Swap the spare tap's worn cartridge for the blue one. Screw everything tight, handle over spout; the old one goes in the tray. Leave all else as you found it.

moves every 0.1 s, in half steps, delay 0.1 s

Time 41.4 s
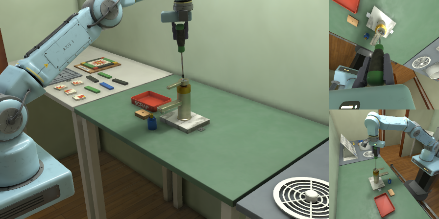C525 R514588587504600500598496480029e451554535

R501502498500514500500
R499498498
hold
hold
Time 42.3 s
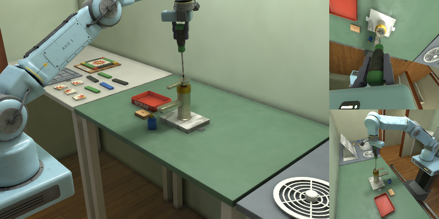C525 R514589586503600500595497470029e451553535

R501508502501502502500
R501510502501498502500e507500492
R501512502500482500500e502494494
R499510504499462498500e498496499
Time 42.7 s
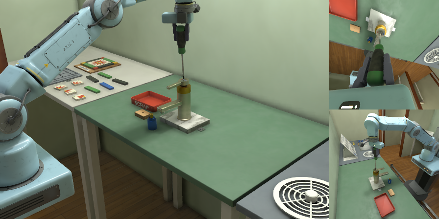C525 R514590587503600500597497475029e451553535

R497510510497434497500
R497510512495408496500
R494510513495392496500
R492510512495388496500
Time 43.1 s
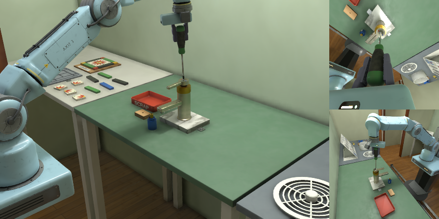C525 R513590589507600501593493537029e450551534

R489510509495386496500
R488510507493388496500
R486512504493386496500
R487512500493388496500
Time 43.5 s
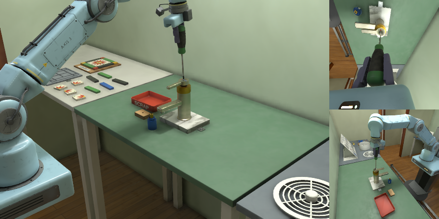C525 R510590590510599504522494597029e448546532

R487512496495384496500
R489512495493386496500
R490512493493388494500
R492512491493392494500
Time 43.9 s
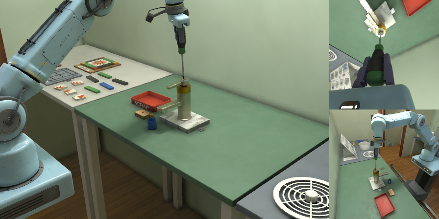C525 R508590589509599508441499581029e448540526

R495510490495394496500
R497510489495396496500
R500510487495398494500
R502510488495398494500
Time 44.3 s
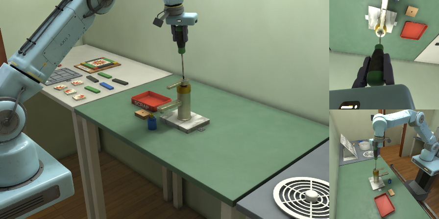C525 R507591587506599510403504525029e450538520

R505510489495402496500
R507510490497404497500e527510481
R507510490497404495500e528510483
R509510492497404495500
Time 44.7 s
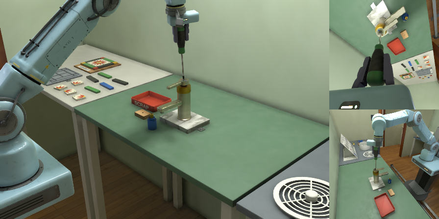C525 R508591584503600509416507446029e455539517

R510510495495406496500
R511508497495406496500
R513508498497408497500e523524499
R511506497499420498500e521522498
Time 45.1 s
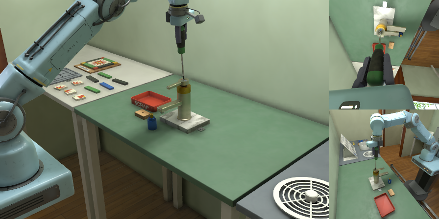C525 R510591583501600506463506407029e458543517

R509502498500444500500
R504496501500474500500
R499490502499506502500
R496490501501536502500
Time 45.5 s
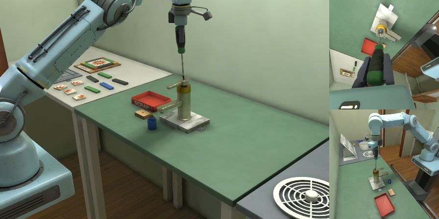C525 R511590583499600506484505401029e459545517

R492494500503566503500e473472507
R489498501505584504500e464466510
R488498505505590504500e473474507
R492500506503592505500
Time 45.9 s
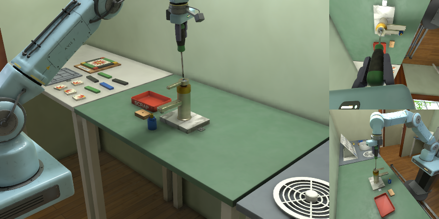C525 R509589584501600509432507427029e453539519

R491500508503594505500
R491500510503596505500
R495500509505598506500
R498500512505596504500
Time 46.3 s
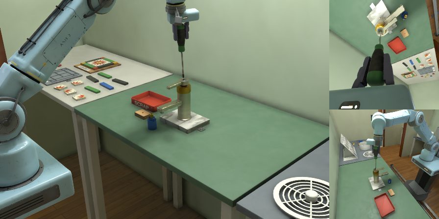C525 R507589586504599510400505493029e449537521

R498498512503596505500
R500498513503598505500
R503500511505600506500
R505500512505606506500
